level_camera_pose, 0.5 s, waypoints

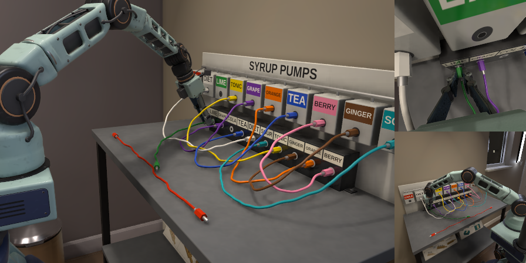R 41 306 1279, 42 87 25, 51 0 -86, 15. Base. Camera 1221, 1 27 96, 100 -2 0
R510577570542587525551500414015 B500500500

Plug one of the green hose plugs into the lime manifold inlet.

R515576573543587526552500414001
